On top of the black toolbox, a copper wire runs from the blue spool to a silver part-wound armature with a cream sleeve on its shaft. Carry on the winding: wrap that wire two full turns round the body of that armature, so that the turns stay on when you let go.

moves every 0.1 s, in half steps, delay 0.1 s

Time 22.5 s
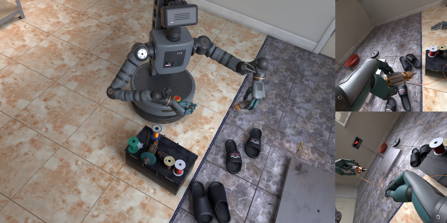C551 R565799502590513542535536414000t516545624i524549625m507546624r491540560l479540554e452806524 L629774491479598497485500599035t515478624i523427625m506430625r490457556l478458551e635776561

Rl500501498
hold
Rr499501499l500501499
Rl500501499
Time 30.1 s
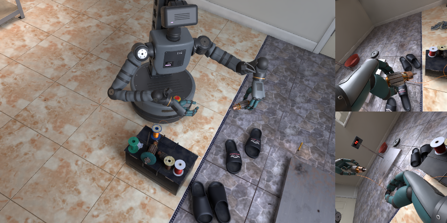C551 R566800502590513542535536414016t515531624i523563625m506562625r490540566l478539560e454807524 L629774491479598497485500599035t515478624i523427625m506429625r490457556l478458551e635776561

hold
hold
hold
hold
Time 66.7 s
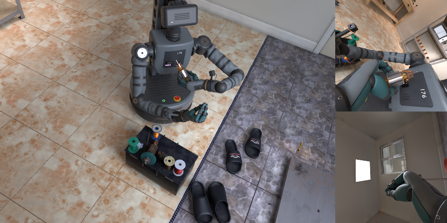C551 R567758469543412520532495406000t516544625i525550626m507547626r490543556l478542551e489815521 L547769532454514588581467548035t515478624i523427625m506429625r490457556l478458551e628780550

R494486474507506492500e527502505 L510446475491478518500
R490494474512510492500e529510515 L518442474494476520500
R485504474514514491500 L525444473497474521500
R482510475514518491500 L531448472501472521500
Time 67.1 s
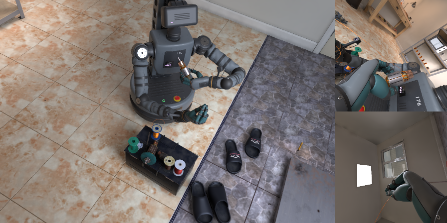C551 R566755463540409512527499404000t516544625i525550626m507547626r490543556l478542551e494816522 L549759526440513579576479561035t515478624i523427625m506429625r490457556l478458551e630779552

R481514478515520490500 L535450472502472519500e513510527
R481514483514522491500 L537452471502472519500e503524521
R482512486512522492500e529506524 L537458471504472518500e503520521
R485510492510518493500e521504517 L531468476504478514500
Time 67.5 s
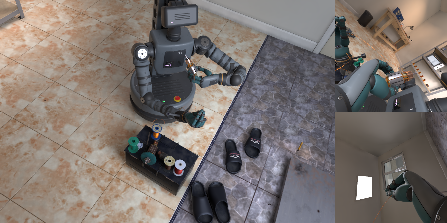C551 R562758457535406496513508401000t516544625i525550626m507547626r490543556l478542551e501819529 L556748519423502564564489576035t515478624i523427625m506430625r490457556l478458551e633781558

R488506494507514497500e515502513 L521478483502484510500
R494502496504508498500e509500505 L509488491e498510505
L502494499501498502500
hold
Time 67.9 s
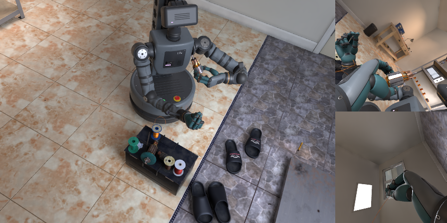C551 R560760455531406487502514401000t516544625i525550626m507547626r490543556l478542551e504819532 L561744514416495554555491583035t515478624i523427625m506430625r490457556l478458551e634782561

hold
hold
hold
hold
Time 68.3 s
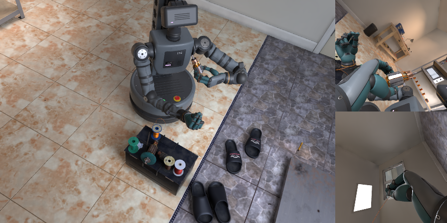C551 R560760455531406487502514401000t516544625i525550626m507547626r490543556l478542551e504819532 L561743514416494554555491583035t515478624i523427625m506430625r490457556l478458551e633783561

hold
hold
hold
hold
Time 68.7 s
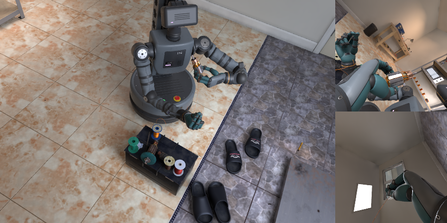C551 R560760455531406487502514401000t516544625i525550626m507547626r490543556l478542551e504819532 L561744514416494554555491583035t515478624i523427625m506430625r490457556l478458551e633783561

hold
hold
hold
hold
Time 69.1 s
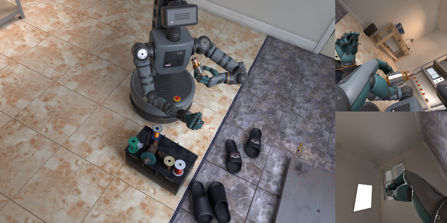C551 R560760455531406487502514401000t516544625i525550626m507547626r490543556l478542551e504819532 L561744514416494554555491583035t515478624i523427625m506430625r490457556l478458551e633783561

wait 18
Lm499515494
hold
hold
hold
